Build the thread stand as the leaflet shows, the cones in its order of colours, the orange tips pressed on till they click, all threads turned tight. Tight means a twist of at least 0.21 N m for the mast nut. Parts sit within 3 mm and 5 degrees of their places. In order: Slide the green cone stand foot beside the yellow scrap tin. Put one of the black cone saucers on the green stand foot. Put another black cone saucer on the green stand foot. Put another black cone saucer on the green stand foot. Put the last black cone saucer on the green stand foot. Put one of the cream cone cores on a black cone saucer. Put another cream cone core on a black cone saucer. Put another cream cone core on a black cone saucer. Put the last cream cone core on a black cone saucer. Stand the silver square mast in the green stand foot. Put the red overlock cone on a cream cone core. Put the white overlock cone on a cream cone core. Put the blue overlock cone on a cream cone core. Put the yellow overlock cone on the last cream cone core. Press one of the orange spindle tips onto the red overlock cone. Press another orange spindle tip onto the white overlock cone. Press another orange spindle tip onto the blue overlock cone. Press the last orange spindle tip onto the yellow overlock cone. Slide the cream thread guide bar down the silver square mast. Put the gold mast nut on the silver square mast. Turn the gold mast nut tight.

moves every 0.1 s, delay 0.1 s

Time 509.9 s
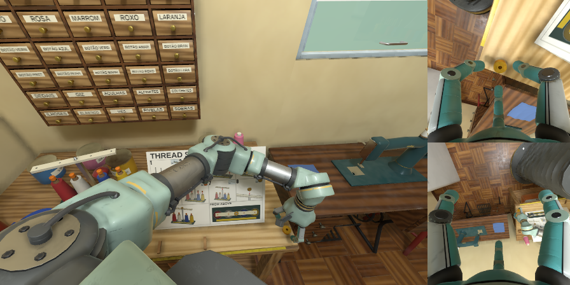C540 R614532247500600500417500556142t500418647i571541647m429541647e622505184 L568660324500600500414500551058t500537647i532482646m468481647e501585339

L498499500
hold
hold
L497504500t500495500i496502500m504503500
L496509500
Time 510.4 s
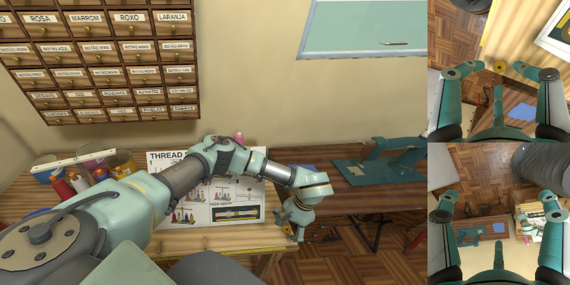C540 R614532247500600500417500556142t500418647i571541647m429541647e622505184 L568660324500600500414500551058t500537647i532482646m468481647e501585339

L496514500t500495500i496502500
L497516500t500496500i496502500m504502500
L498515500t500497499i497502499m503502499
L498512500t500495498i494504498m507504498
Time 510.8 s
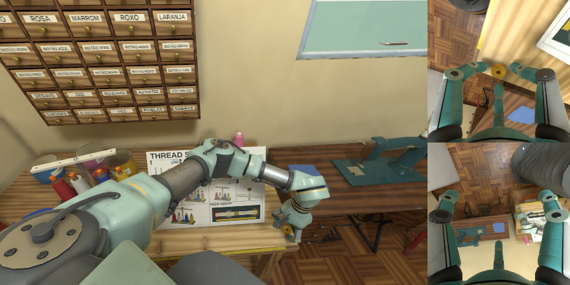C540 R614532247500600500417500556142t500418647i571541647m429541647e622505184 L567664325500600499414500551046t500530647i527484646m473484646e500587338

Lt500499500i499501500m501501500
L499503499t500497499i496502499m504502499
L499500499t500501501i500499501m500500501
Lt500501501i501499501m499499501
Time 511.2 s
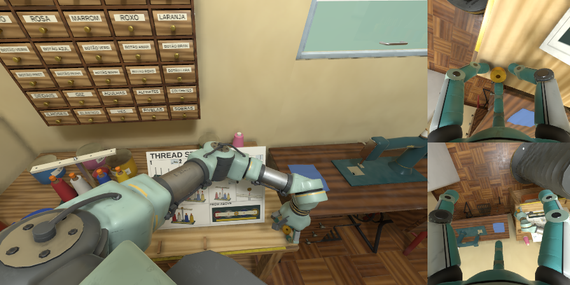C540 R614532247500600500417500556142t500418647i571541647m429541647e622505184 L567667325500600499414500551039t500527646i524487645m476487646e500589337

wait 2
Lt500495500i496502500m504502500
hold
Lt500495500i496503500
Lt500495500i496503500m504503500
